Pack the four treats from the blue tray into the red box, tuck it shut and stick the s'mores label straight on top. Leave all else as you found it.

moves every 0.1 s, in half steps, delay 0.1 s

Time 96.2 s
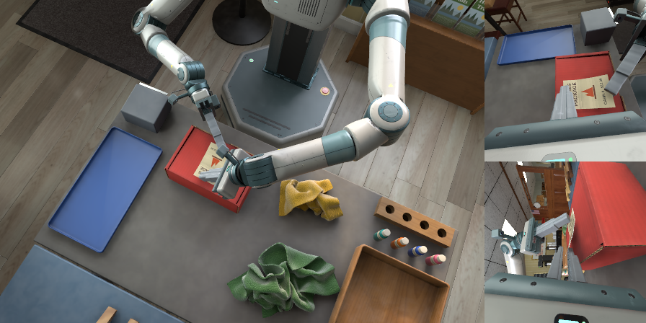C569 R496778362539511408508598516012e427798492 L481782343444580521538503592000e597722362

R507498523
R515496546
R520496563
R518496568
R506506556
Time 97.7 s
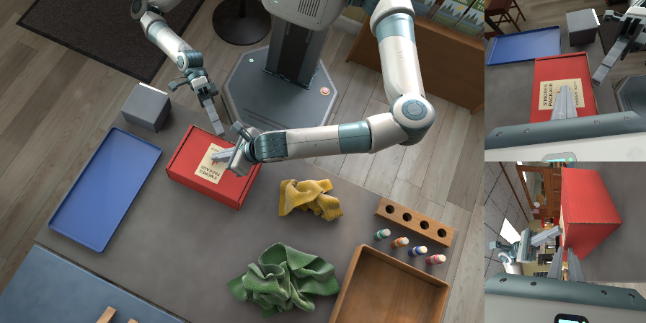C569 R494784378539511409508598516012e425799509 L491782361443580519537504593000e612717361

L532510567
L523510551
hold
hold
hold
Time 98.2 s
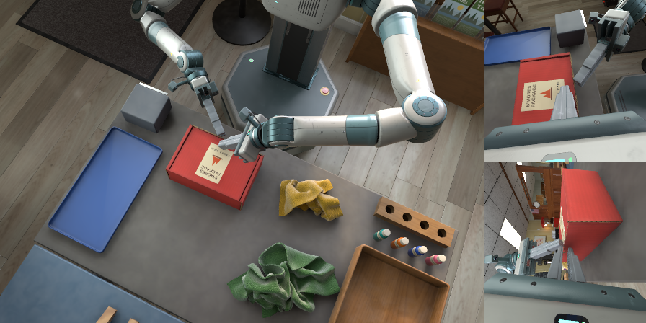C569 R494784378539512409508598516012e425799509 L495783369444580519537504593000e616715361

R499496498
L502502506
R499490507 L502484506
R500480515 L504462505
R500468526 L513438499
R499458529500500500540 L527426491500500500540
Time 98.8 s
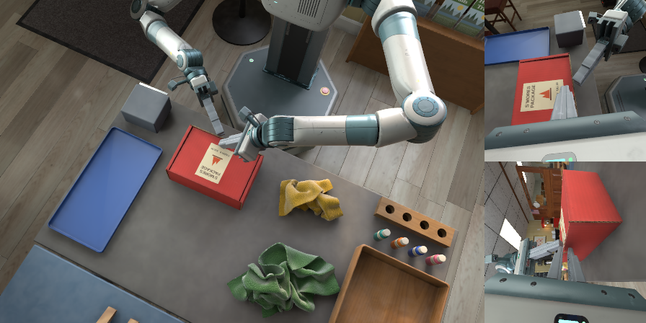C569 R494783379539512409508598516012e424799509 L495781369445581520538503593000e616714362

R494446526500500500540e480476504 L548428480500500500540
R490436522500500500530e475468497 L567430468500500500540
R489432520e472464495 L580434462500500500523
R490434517e471462493 L583434459
R489442515e475466491 L574442465
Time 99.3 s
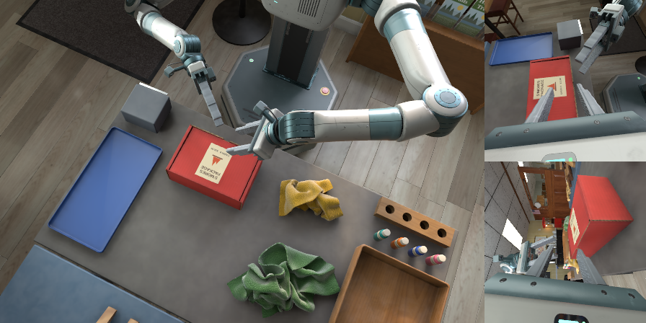C569 R492772384539512409508598516060e420793510 L505765364444581520538503593060e627708363

R492454512e480472493 L560452473
R495472509e488484496 L539470484
Re495492498
hold
hold
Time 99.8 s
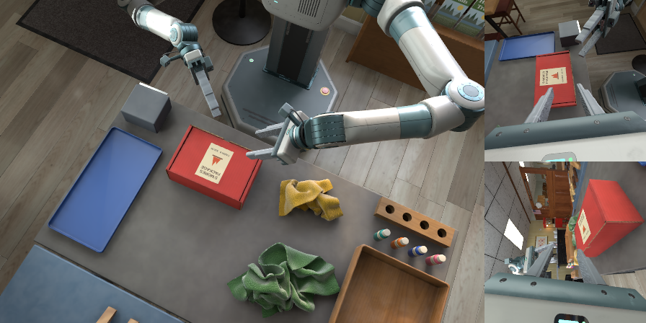C569 R490763386539512409508598516060e416788509 L517756358445581520538503593060e637706366

hold
hold
L480514493500500500460
L454530484500498500460
L430550473500496500460
L417560468500494500480e417524483
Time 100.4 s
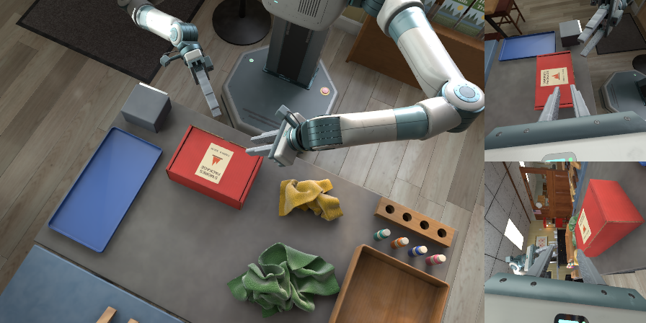C569 R490763386539512408508598516060e416788509 L512760356445581520537502593020e630708364

L414564466500494500500
L413564467498492501500
L423558472
L436552477498494501500
L462544486
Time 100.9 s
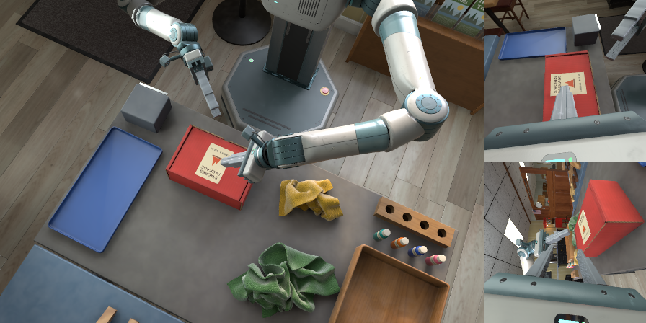C569 R490763386539512409508598516060e416788509 L493774349444581518533502594000e612714361

L478538494
L493534499
R503498501 L496530502
L499520503
L501508502
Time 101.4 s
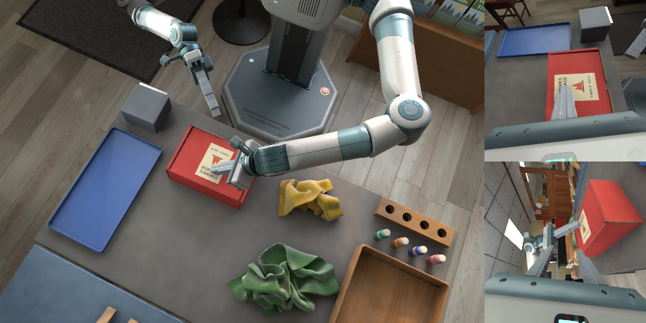C569 R490763386539512409508598516060e416788509 L489782348444581517532502595000e608719361

L500496500
L498486494
L492484482
L488488470
L491504473
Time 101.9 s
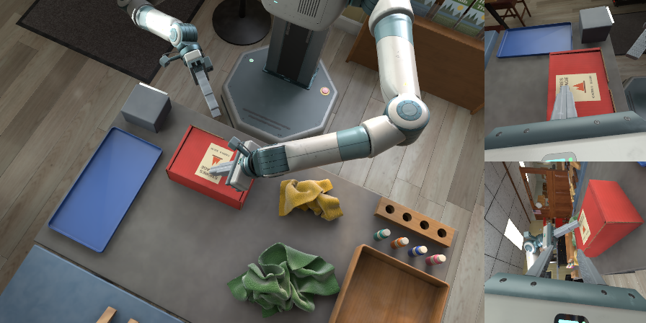C569 R490763386539512409508598516060e416788509 L488780346444581517532502595000e606718361

L494516485
L498516496
hold
L503508501
hold
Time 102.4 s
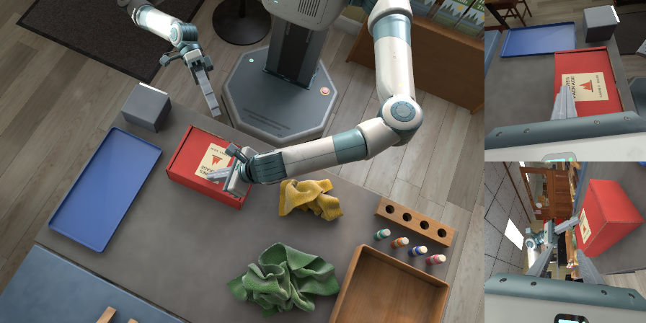C569 R490763386539512408508598516060e416788509 L487782343443581517532503595000e604720361

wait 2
L503486501
L504464500
L513440501
L529426501500500500540e523458503
L552426500500500500540
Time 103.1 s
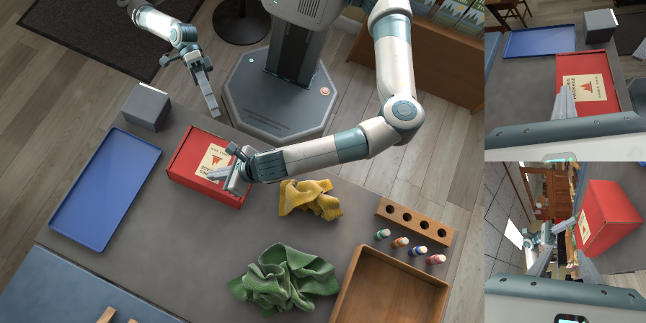C569 R490763386539512409508598516060e416788509 L488775343444581517532502595000e607716361

L572430496500500500540
L585434495500500500529
L588434493
L580440495
L566450496
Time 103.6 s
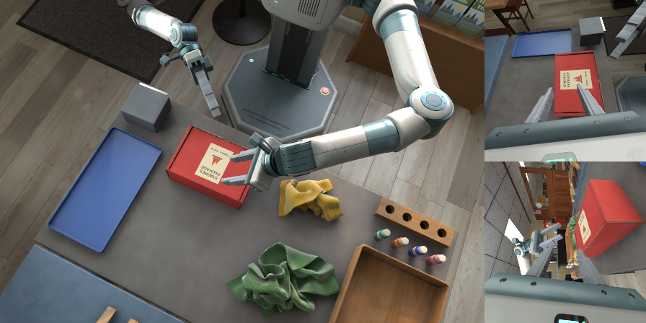C569 R490763386539512409508598516060e416788509 L504760341443581516532503595060e622708363

L540468498
hold
hold
hold
hold
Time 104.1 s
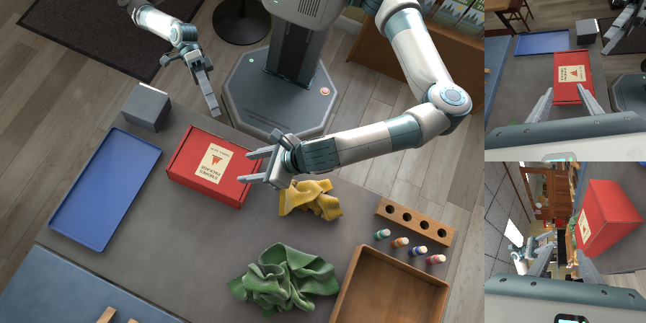C569 R490763386539512409508598516060e416788509 L510755341443581517532503595060e627707363

hold
hold
hold
hold
hold
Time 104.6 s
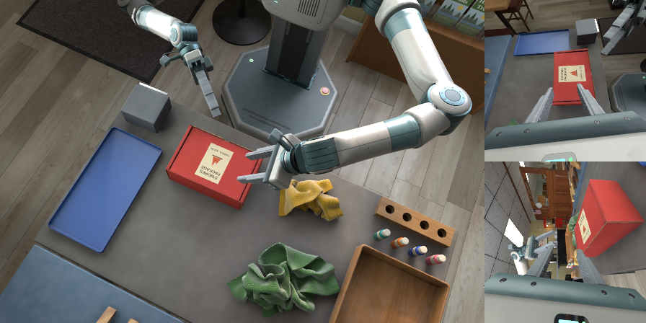C569 R490763386539512409508598516060e416788509 L510755341444581517532502595060e626707363

hold
hold
hold
hold
hold
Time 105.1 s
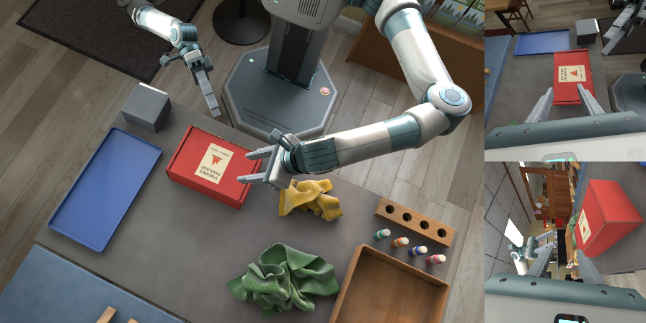C569 R490763386539512409508598516060e416788509 L510755341444581517532502595060e626707363

done
